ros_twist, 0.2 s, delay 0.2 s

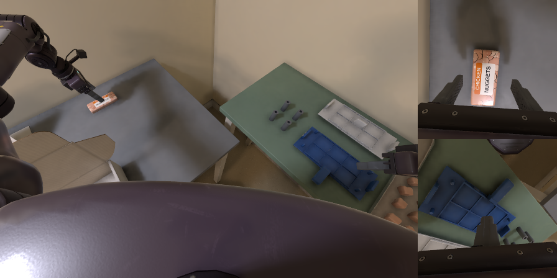R 288 -415 169, 25 26 -93, -6 97 25, 0. L 565 548 70, 15 -14 -98, -69 -72 0, 84. Base. Camera 117 6 598, 45 4 -89, 9 -100 0

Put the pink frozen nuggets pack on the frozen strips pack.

right_twist: {linear: {x: 0.001, y: 0.001, z: -0.003}, angular: {x: 0.00, y: 0.00, z: 0.00}}
right_gripper: {position: 0.000}
left_twist: {linear: {x: -0.001, y: -0.003, z: 0.003}, angular: {x: 0.00, y: 0.00, z: 0.00}}
left_gripper: {position: 0.084}
cmd_vel: {linear: {x: 0.000, y: 0.000}, angular: {z: 0.00}}
